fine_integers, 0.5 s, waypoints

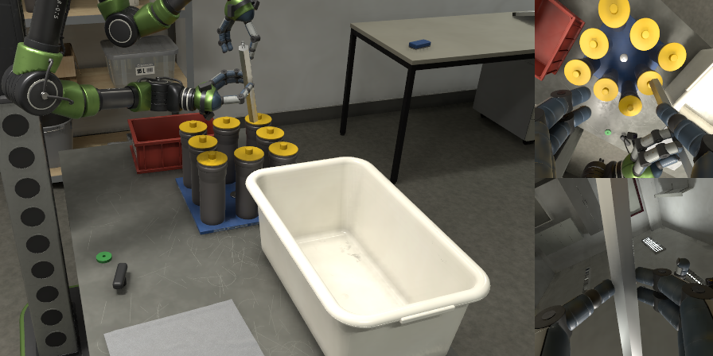R 468 -190 447, 97 12 21, -18 94 28, 19, tips 0 -17 143, 12 18 145, -12 19 145. L 489 -63 494, 0 0 -100, 50 -86 0, 69, tips 0 44 145, 12 -43 146, -12 -43 147. Base. Camera -24 -1627 1038, 32 80 -50, 94 -35 4
46825,-18981,44684,1144,13600,3522,1854,0,-1708,14308,1152,1834,14507,-1151,1878,14509,48897,-6283,49397,-30318,-8210,21,6920,0,4365,14502,1152,-4278,14644,-1152,-4252,14666,0,0,0

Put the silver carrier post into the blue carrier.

46055,-8891,37239,-3316,14590,4473,384,0,39,13577,1152,211,13901,-1152,156,13772,48873,-6285,49404,-30316,-8209,19,6975,0,4392,14502,1152,-4316,14645,-1151,-4310,14674,3,10,1
